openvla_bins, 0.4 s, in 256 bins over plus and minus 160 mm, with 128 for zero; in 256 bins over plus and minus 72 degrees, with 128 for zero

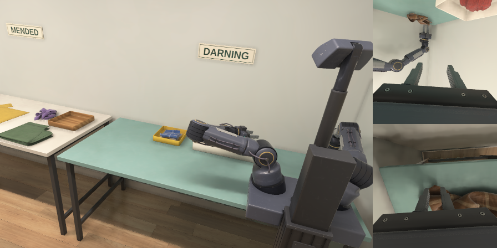R 1005 270 1664, -8 92 39, -26 36 -89, 24. L 421 66 1466, 92 10 38, -32 -40 86, 55. Base. Camera 861, 8 -92 -40

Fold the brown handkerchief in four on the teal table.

125 139 133 128 128 128 56 128 128 128 128 128 128 127 128 128 128
